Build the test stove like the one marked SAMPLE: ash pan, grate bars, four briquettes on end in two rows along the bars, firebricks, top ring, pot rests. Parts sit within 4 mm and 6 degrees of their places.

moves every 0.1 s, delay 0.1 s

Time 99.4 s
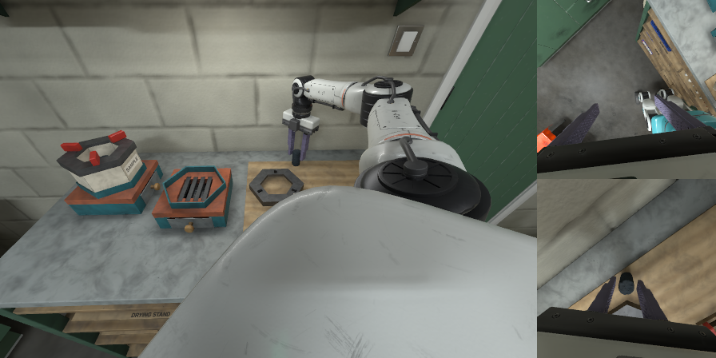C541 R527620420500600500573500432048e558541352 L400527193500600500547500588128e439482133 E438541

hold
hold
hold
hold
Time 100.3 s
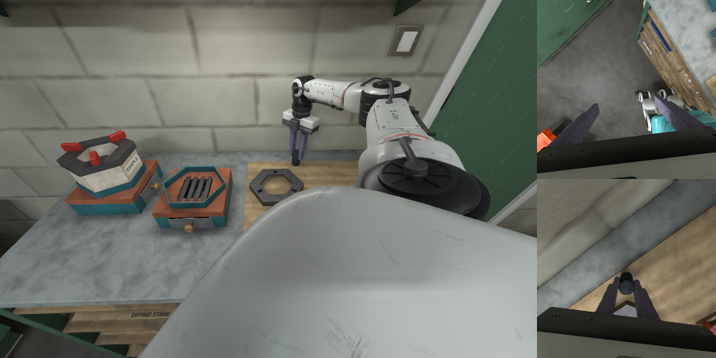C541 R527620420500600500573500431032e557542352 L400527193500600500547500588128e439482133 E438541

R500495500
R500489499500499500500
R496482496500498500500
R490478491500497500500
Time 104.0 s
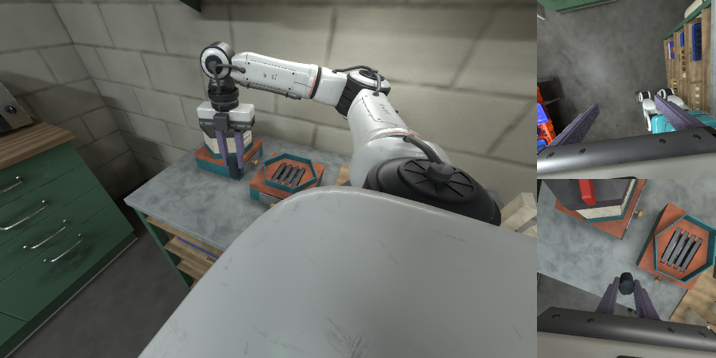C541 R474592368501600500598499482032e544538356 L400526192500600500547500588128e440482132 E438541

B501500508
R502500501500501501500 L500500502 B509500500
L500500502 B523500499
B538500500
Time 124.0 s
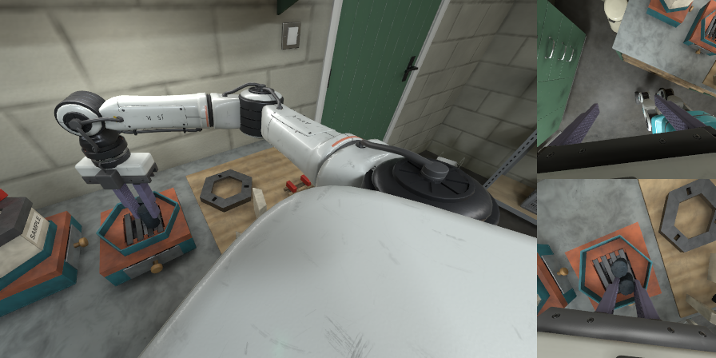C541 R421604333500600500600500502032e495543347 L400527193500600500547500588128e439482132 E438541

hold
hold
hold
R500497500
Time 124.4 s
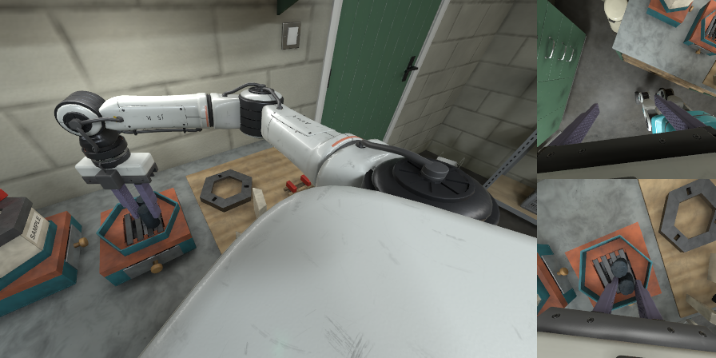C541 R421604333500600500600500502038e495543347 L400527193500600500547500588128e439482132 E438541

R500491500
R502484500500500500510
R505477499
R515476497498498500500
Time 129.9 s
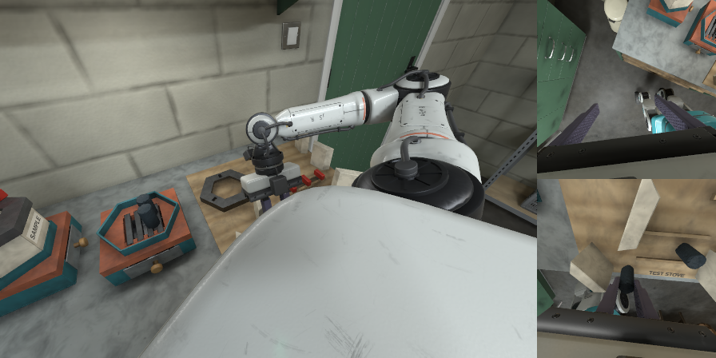C541 R507608321518592464589500545032e570536346 L400527193500600500547500588128e439482132 E438541

R489473504500504499500
R478477509500508499500
R465482515499512500500
R454485518500515500500
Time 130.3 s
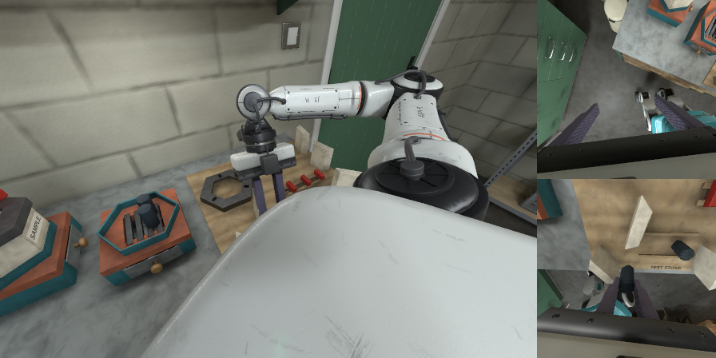C541 R498598325514591462594500534032e563538350 L400527193500600500547500588128e439482133 E438541

R449486517500517500500e464505514 Le500500500
R447487515500518500500
R446486513501519501500
R446487510501519501500
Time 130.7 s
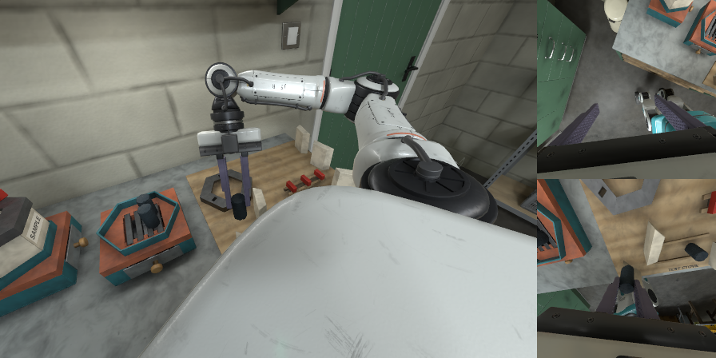C541 R478592331506591459599499512032e551540354 L400527193500600500547500588128e439482133 E438541

R445486507501519501500
R445487504500519500500
R445487501500519501500
R445486498501519501500
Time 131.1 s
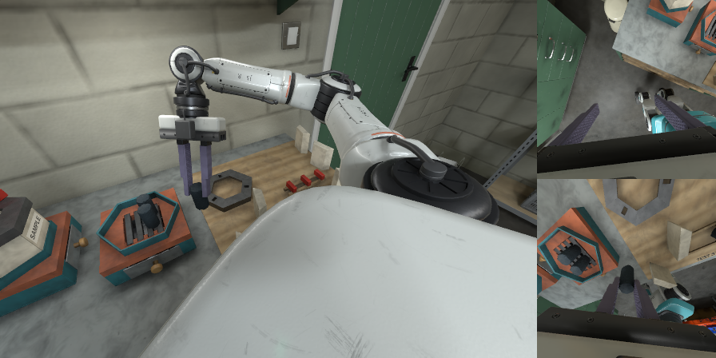C541 R454586334494591459598499483032e533541356 L400527193500600500547500588128e439482132 E438541

R445489495501519501500
R444492492500518501500
R445496489500518501500
R447499487500518501500
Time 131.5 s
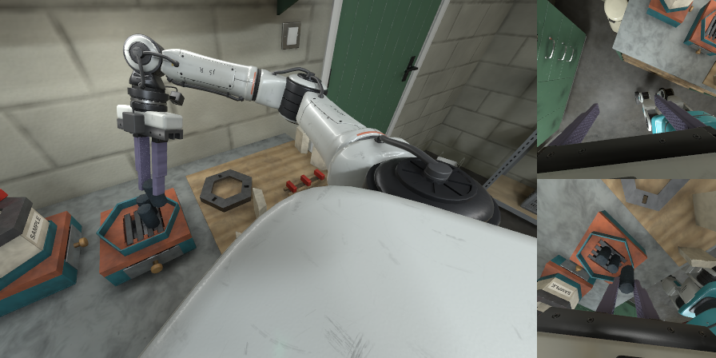C541 R429582331483591463590499456032e516539355 L400527193500600500547500588128e439482132 E438541

R454505487500516501500
R464511489500512501500
R479520493501507500500
R492527497501503500500
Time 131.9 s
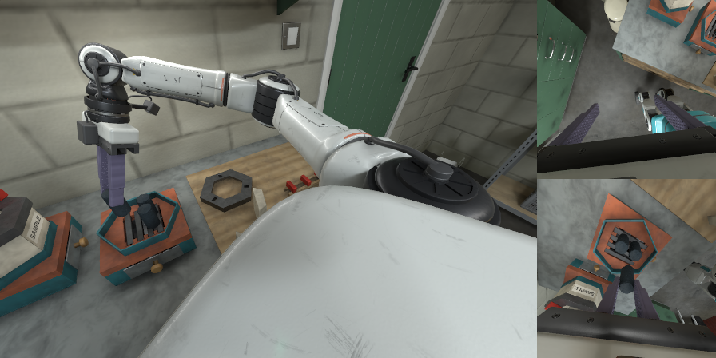C541 R411585326475591467579499438032e502539351 L400527193500600500547500588128e439482133 E438541

R498530499500501501500
R501529501e506509502
R501521501
R500513500
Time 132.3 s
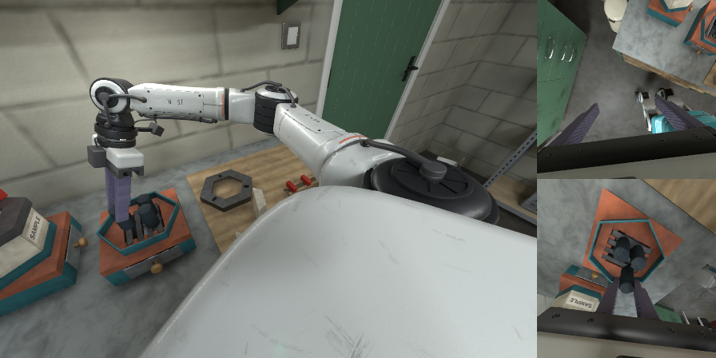C541 R410598326474591468577500437032e502544351 L400527193500600500547500588128e439482132 E438541

R500506500
R500502500
hold
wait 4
R500502499
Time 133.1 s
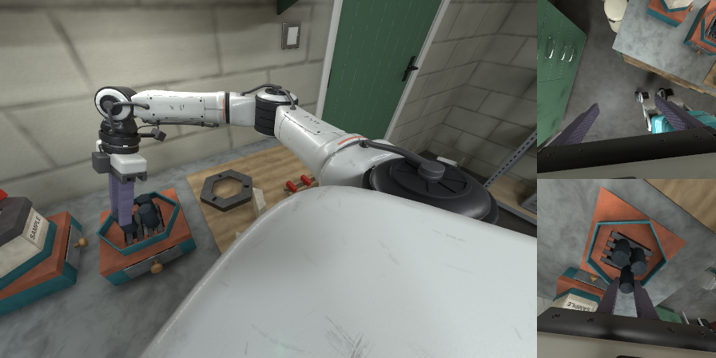C541 R410600326474591468578500437032e502545351 L400527193500600500547500588128e439482132 E438541

R501504499
R501506500
R500506500
R500505500
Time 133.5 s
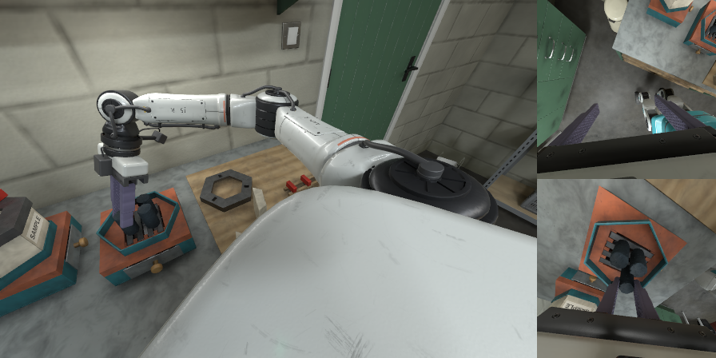C541 R410602326474591468578500437032e502545351 L400527193500600500547500588128e439482132 E438541

R500503500
hold
hold
R500500500
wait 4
R500500500500500500510
R500500500500500500506
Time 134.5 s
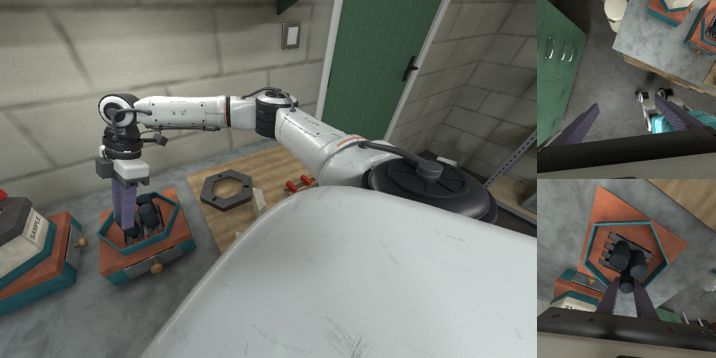C541 R410603326474591468578500437032e502546351 L400527193500600500547500588128e439482132 E438541

hold
hold
R500497500
R500492500
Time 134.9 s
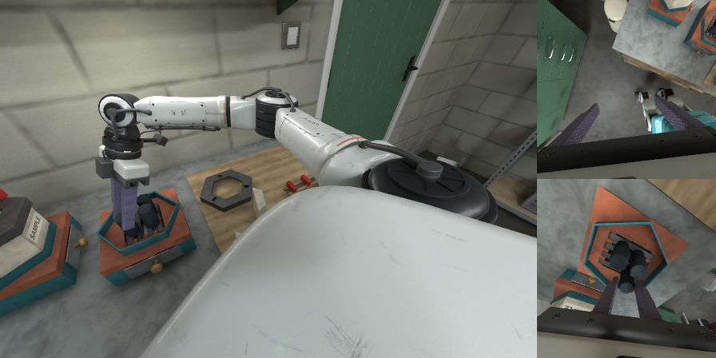C541 R410603326474591468578500437038e502546351 L400527193500600500547500588128e439482132 E438541

R502484500500500500510
R504476501500499500500
R512476502501495499500
R525483505502491498500
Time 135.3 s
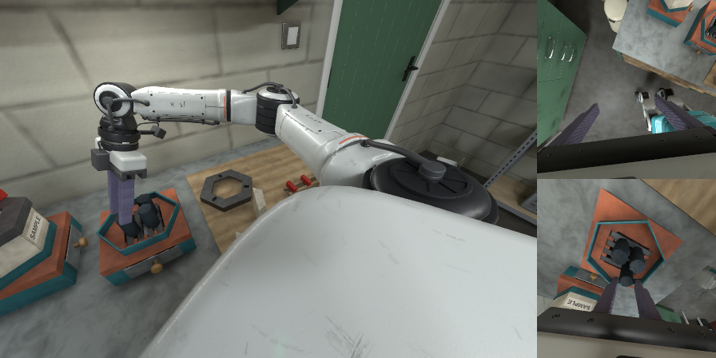C541 R411595326475591468579500438046e503542351 L400527193500600500547500588128e439482132 E438541

R537492508503487498500
R544497509504484498500
R548500509504483497500
R549502510504482497500
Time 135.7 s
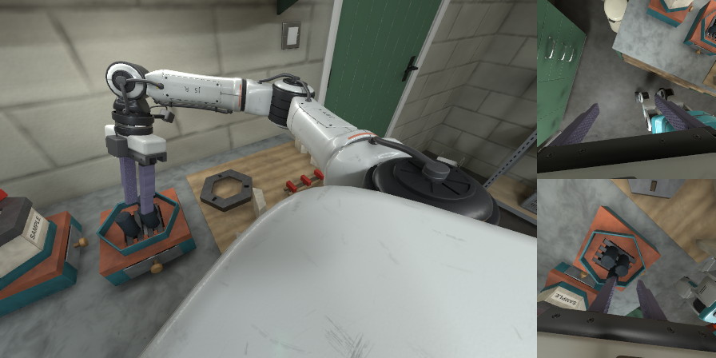C541 R426592329482593469588501453048e511541354 L400527193500600500547500588128e439482132 E438541

R549504510504482498500
R549504510504483498500
R549505511505483498500
R548506511505482498500
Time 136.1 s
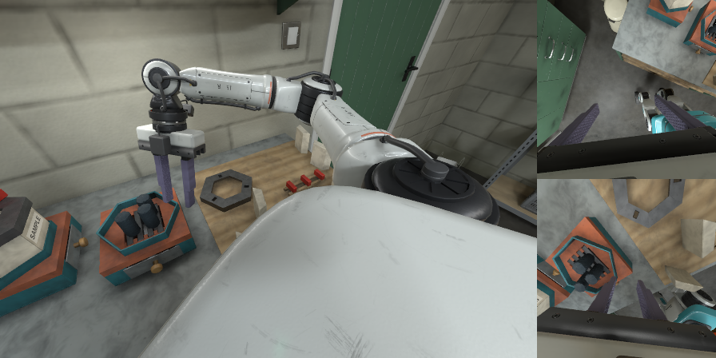C541 R447593333493596472597501478048e526541356 L400527193500600500547500588128e439482132 E438541

R547506511505482499500
R548505511505482499500
R548505511504483500500
R547505511504483500500
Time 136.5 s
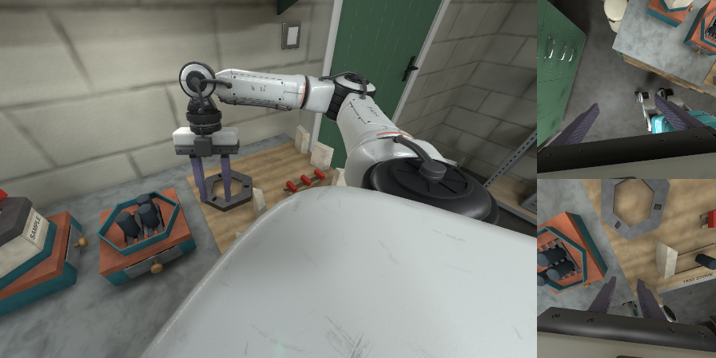C541 R469595338501598479600500505048e542540356 L400527193500600500547500588128e439482132 E438541

R547506511505482500500
R547506511505482501500
R546505511505483501500
R546505511504483501500
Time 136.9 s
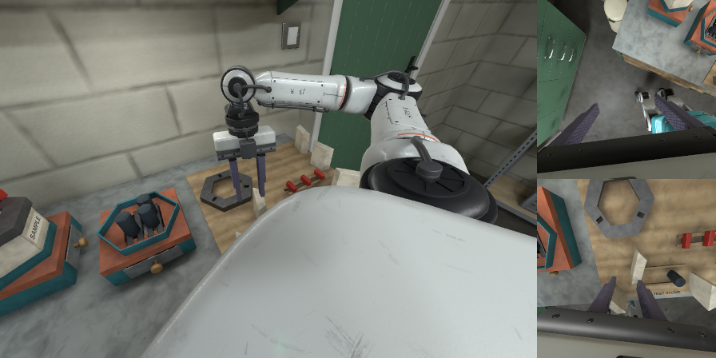C541 R490598343504599487595501531048e562538350 L400527193500600500547500588128e439482132 E438541

R547506512504482501500e545495473
R546508511504482502500
R545511510504483503500
R544515510504483502500
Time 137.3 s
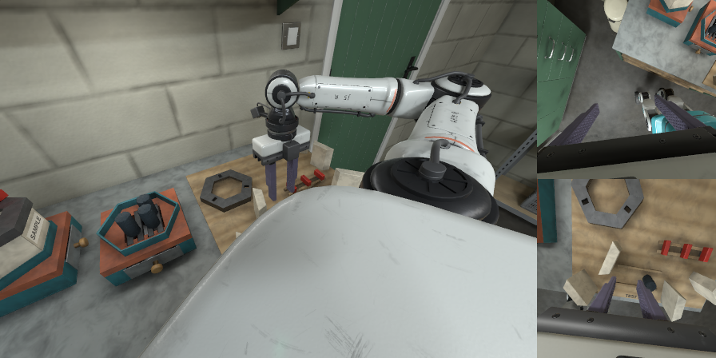C541 R510601347503600495583500555048e582536337 L400527193500600500547500588128e439482132 E438541

R536514509503486502500
R525510506502490501500
R514505504501494501500
R506502501
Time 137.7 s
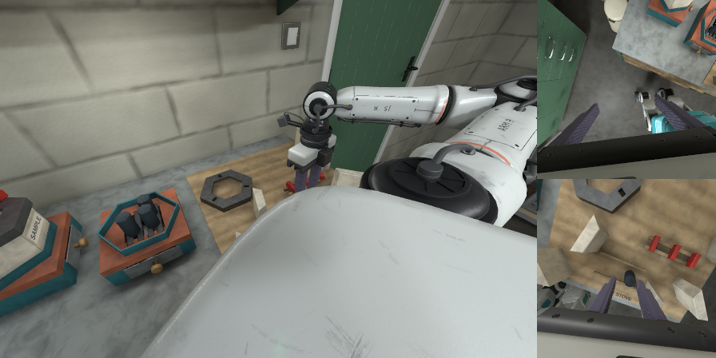C541 R526607351500600500569500572048e596533321 L400527193500600500547500588128e439482132 E438541

R501500501
hold
hold
hold
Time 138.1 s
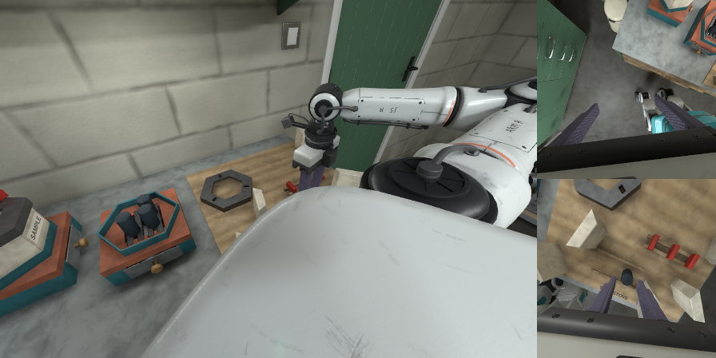C541 R527607351500600500569500573048e596533321 L400527193500600500547500588128e439482132 E438541

hold
hold
R500507500
R500514501
R501521501e499503502
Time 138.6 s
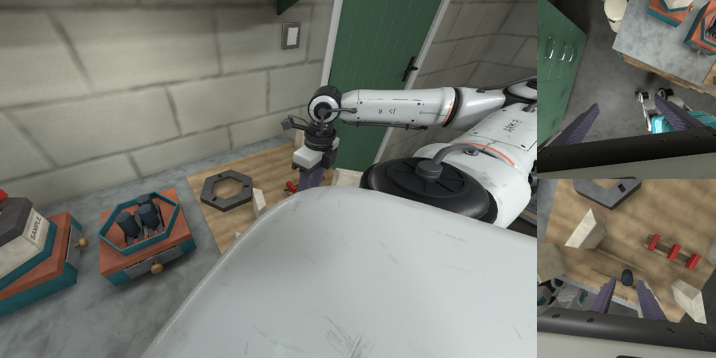C541 R527610352500600500569500573048e595533322 L400527193500600500547500588128e439482132 E438541

R500525501
R500523501
R500518500
R500511500
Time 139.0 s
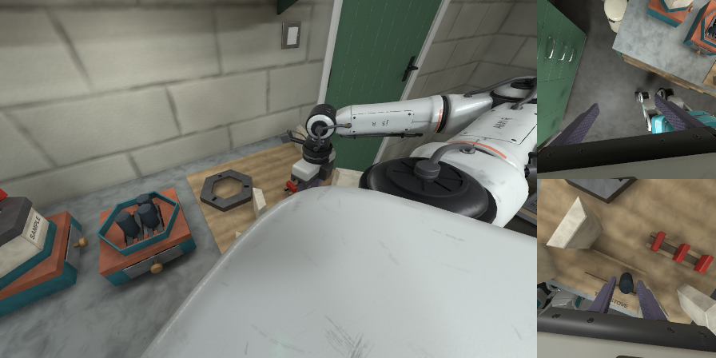C541 R527619352500600500569500573048e594533323 L400527193500600500547500588128e439482132 E438541

R500506500
hold
hold
R500500500501500500480
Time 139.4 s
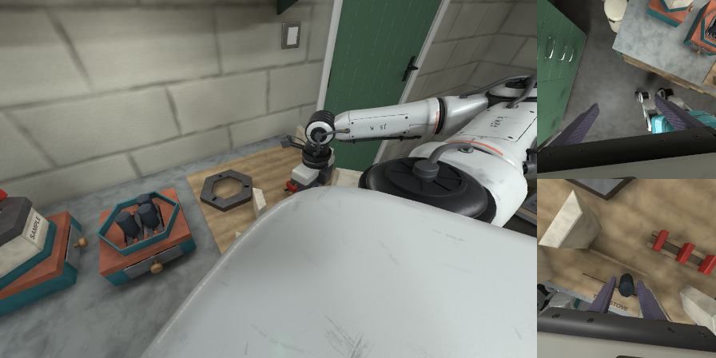C541 R527621352500600500569500573048e594533324 L400527193500600500547500588128e439482133 E438541

hold
hold
hold
hold
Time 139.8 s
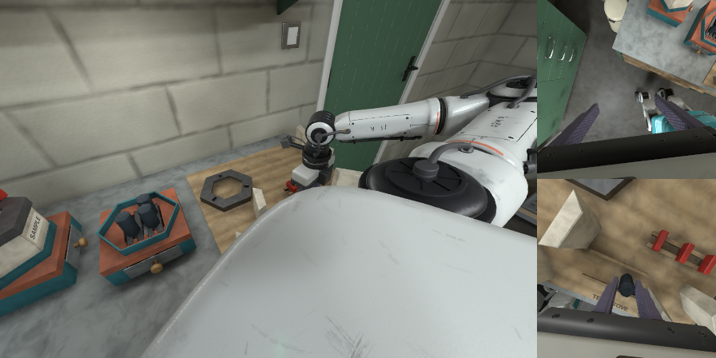C541 R527621352500600501569500573032e594533324 L400527193500600500547500588128e439482133 E438541

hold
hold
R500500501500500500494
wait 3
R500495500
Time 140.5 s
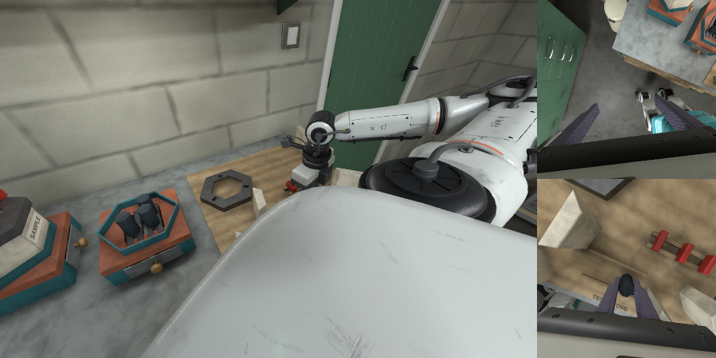C541 R527621352500600500569500573032e594533324 L400527193500600500547500588128e439482133 E438541

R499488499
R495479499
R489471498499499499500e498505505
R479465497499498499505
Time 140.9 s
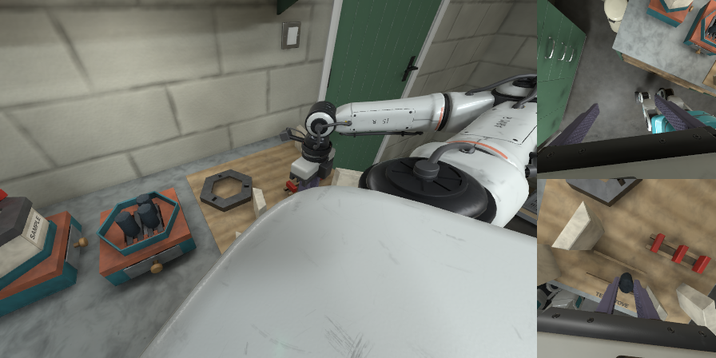C541 R526614352500600501569500573033e594533323 L400527193500600500547500588128e439482133 E438541

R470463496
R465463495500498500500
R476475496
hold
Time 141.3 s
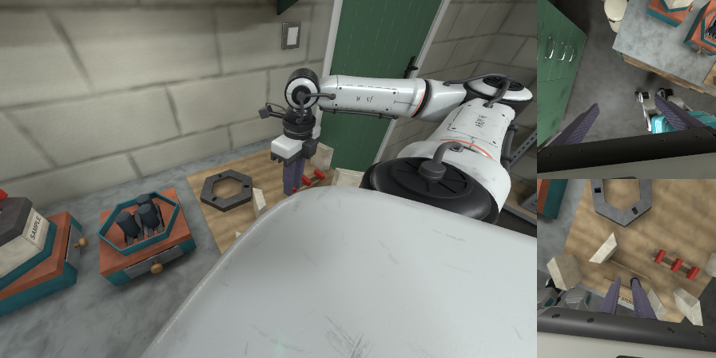C541 R513598350500600501566499575027e588535332 L400527193500600500547500588128e439482132 E438541

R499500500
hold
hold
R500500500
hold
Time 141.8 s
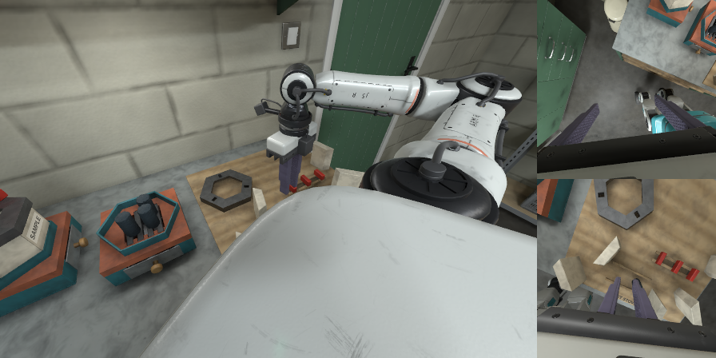C541 R512598350500600500566500575028e585535334 L400527193500600500547500588128e439482132 E438541

hold
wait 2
R504502500500498500520
R509505501500495500500
R515510502500490500500
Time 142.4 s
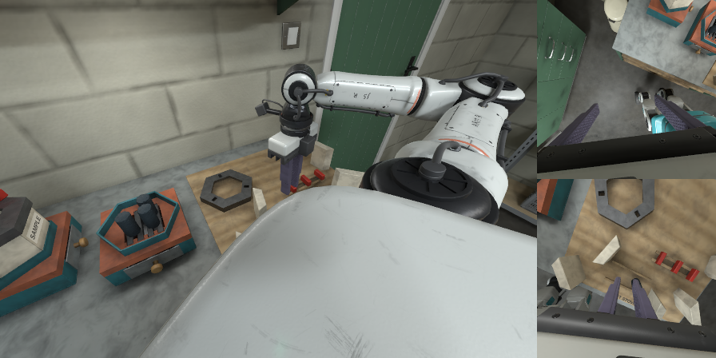C541 R514598350500600500565500576028e586535333 L400527193500600500547500588128e439482132 E438541

R520514502500486500500
R524515503500485500500
R523514503500486500500
R517511502500489500500
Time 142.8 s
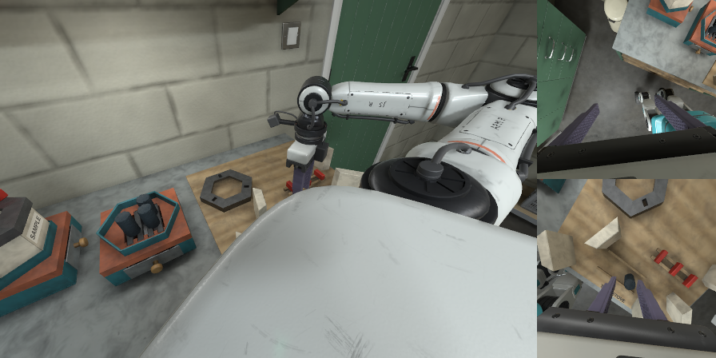C541 R524605351500600500546500589048e594533324 L400527193500600500547500588128e439482133 E438541

R511507501500493500500
R505504500500497500500
R502501500
hold
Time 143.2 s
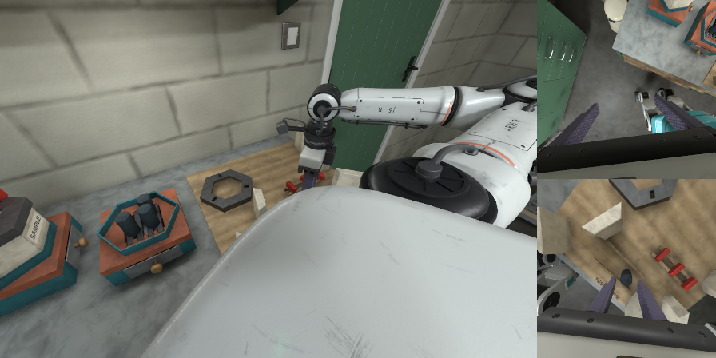C541 R527607351500600500540500592048e596533321 L400527193500600500547500588128e439482132 E438541

hold
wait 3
R499506500
R499514500e499502502
R500521501e498503503
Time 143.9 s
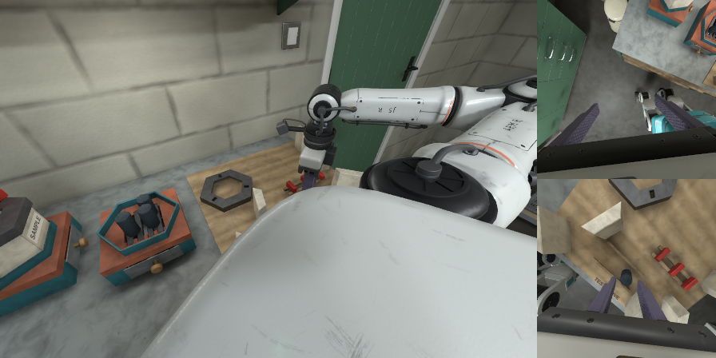C541 R527608351500600500540500592048e595533322 L400527193500600500547500588128e439482133 E438541

R500524501e497502504
R500523500
R500518500
R500511500
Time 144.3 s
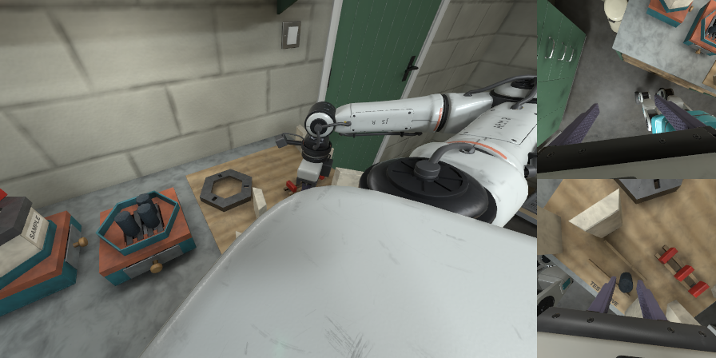C541 R527617351500600500540500592048e594533323 L400527193500600500547500588128e439482133 E438541

R499506500
hold
hold
R501500500500500500480
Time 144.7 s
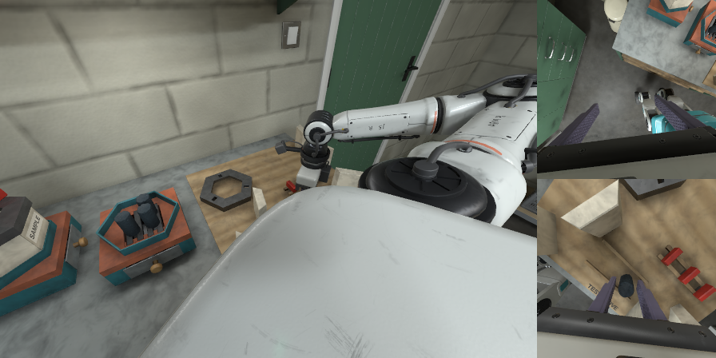C541 R526621351500600500540500592048e593533324 L400527193500600500547500588128e439482133 E438541

hold
R500500500
hold
hold
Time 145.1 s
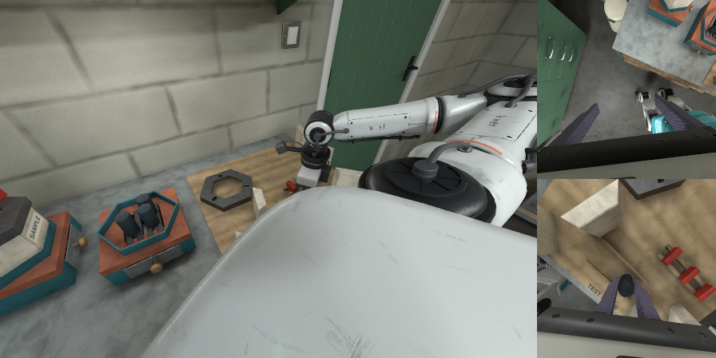C541 R527621351500600500540500592032e594533324 L400527193500600500547500588128e439482133 E438541

hold
R500500500500500500493
R500500500500500500504
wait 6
R500495500
R499488500
R495479499
R489471498
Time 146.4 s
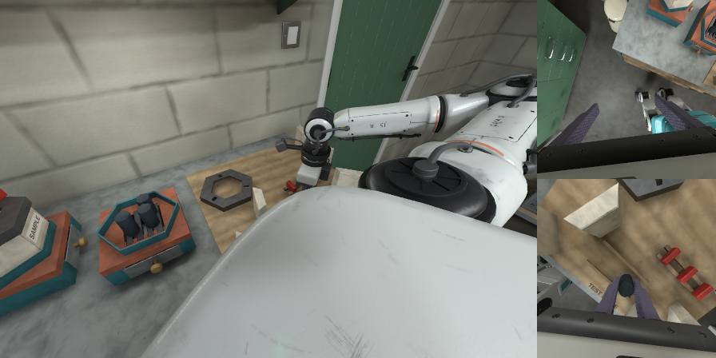C541 R526618351500600500540500592032e594533324 L400527193500600500547500588128e439482133 E438541

R480465497e492506512
R471462496500501500500e482507522
R464462496e474507530
R462464495
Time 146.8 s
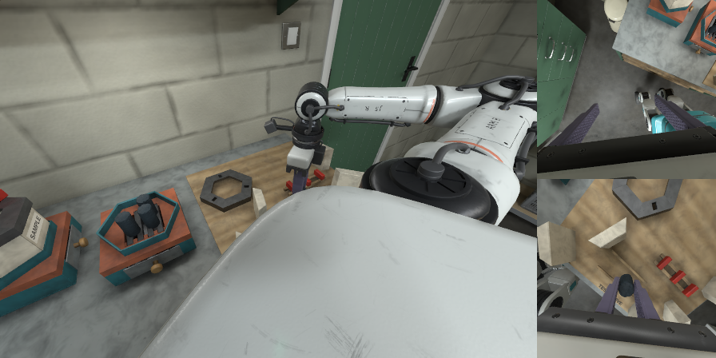C541 R518604350500600501540500591032e590535329 L400527193500600500547500588128e439482133 E438541

R458470494499501500500
R453478493
R449486493500501500500
R447492493500502500500
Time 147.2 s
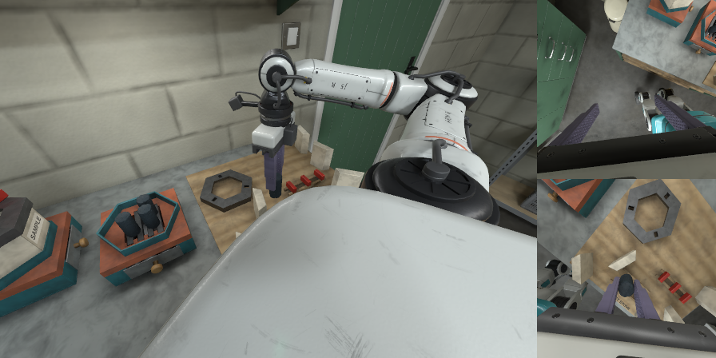C541 R499591348500600500541500591032e573537344 L400527193500600500547500588128e439482132 E438541

R446495493
R445495493501501501500
R445494493501501501500
R445494493500501501500
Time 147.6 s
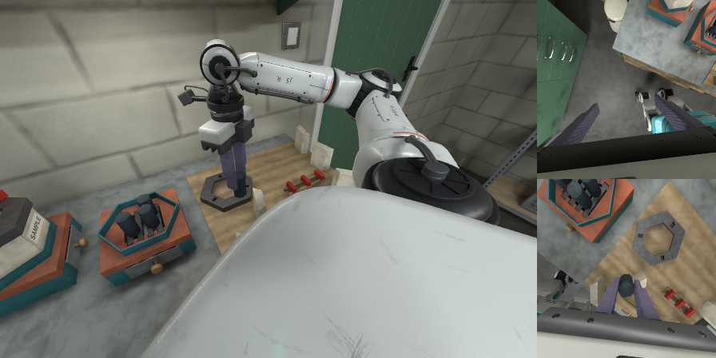C541 R476588345501600500543500590032e547539355 L400527193500600500547500588128e439482132 E438541

R445495493500501501500e446497502 Le500500501
R446495493501502501500
R446494493
R446495492500501501500
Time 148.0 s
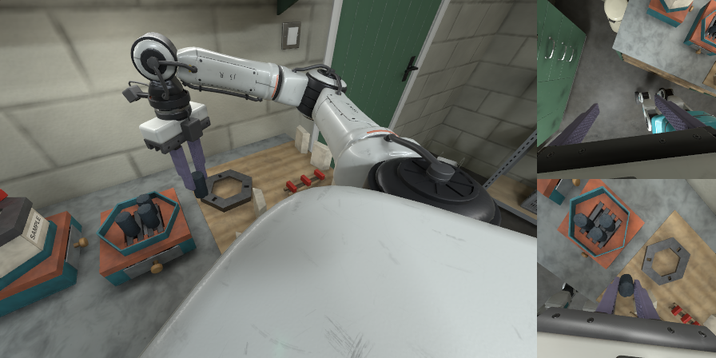C541 R452585342501600500546500589032e522538356 L400527193500600500547500588128e439482132 E438541

R446496493500501501500e450487485
R445497494500501501500e454485482
R445497494501501501500e453488477
R447501493501501501500
